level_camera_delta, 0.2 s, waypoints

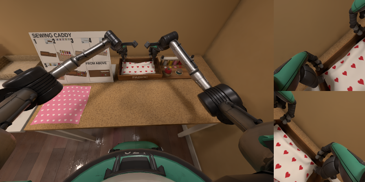R 113 400 570, 0 99 11, -26 -11 96, 19, tips 15 30 124, 24 64 126, 6 64 125, -10 40 66, -22 39 60. L -88 399 564, -1 99 11, -9 11 -99, 19, tips 15 -30 124, 24 -64 126, 6 -63 125, -10 -40 66, -22 -39 59. Base. Camera 1294, 0 82 57, 100 0 0

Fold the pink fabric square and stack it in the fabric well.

R501483470502499499501t500500500i500500501m500500500r500500500l500500500 L501483470502500500499t500499500i500499500m500500500r500500500l500500499 B500500500
